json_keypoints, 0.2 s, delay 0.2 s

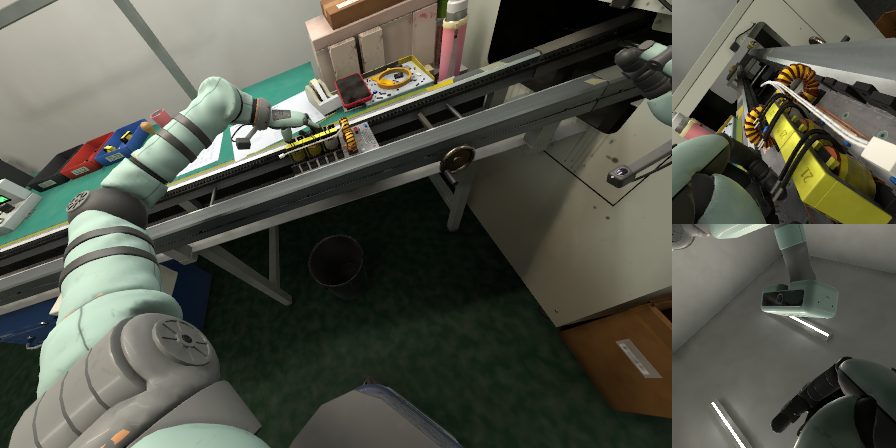R 606 -6 959, 11 88 47, -84 -17 52, 9, tips 13 24 104, 13 55 105, 6 36 62. L 601 457 783, 18 -8 -98, -68 70 -19, 11, tips 14 -23 90, 15 -56 92, 5 -37 63. Camera 290 56 1101, 35 50 -79, 55 -79 -27
{"right": {"points": [592.4, -111.5, 902.6, 618.2, -4.0, 951.3, 594.1, -8.8, 966.3], "thumb": [12.6, 24.4, 104.2], "index": [13.0, 55.1, 105.3], "middle": [5.7, 36.4, 61.7]}, "left": {"points": [579.2, 466.9, 900.2, 590.6, 467.9, 779.7, 611.9, 446.0, 785.6], "thumb": [14.4, -22.7, 90.4], "index": [14.8, -56.2, 91.8], "middle": [5.0, -36.7, 62.6]}}

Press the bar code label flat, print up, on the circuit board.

{"right": {"points": [592.2, -111.6, 902.7, 618.2, -4.0, 951.3, 593.8, -8.9, 966.5], "thumb": [12.7, 25.0, 104.2], "index": [12.6, 55.6, 104.5], "middle": [5.6, 36.4, 61.9]}, "left": {"points": [579.5, 464.8, 899.2, 590.8, 465.8, 778.7, 612.3, 443.7, 784.6], "thumb": [14.9, -22.5, 90.5], "index": [14.8, -56.1, 91.7], "middle": [4.9, -36.6, 61.9]}}
